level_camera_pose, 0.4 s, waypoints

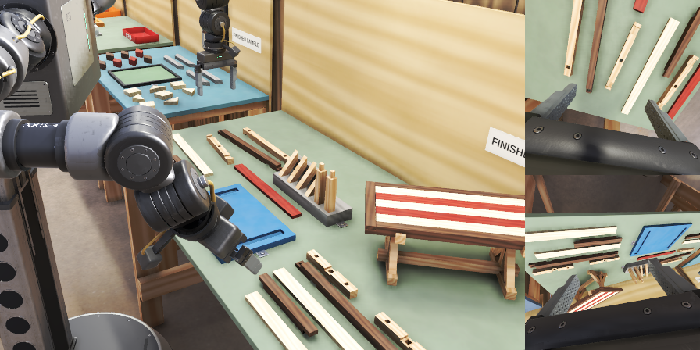R -53 478 678, 27 77 58, -76 -19 62, 110. L -142 510 1593, 0 100 0, -82 0 -57, 110. Base. Camera 714, 0 46 89, 100 -1 0
R487620420527577558424481562110 L464627648500600500418500443110 B500500500

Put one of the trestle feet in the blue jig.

R499629439517578561402505521110
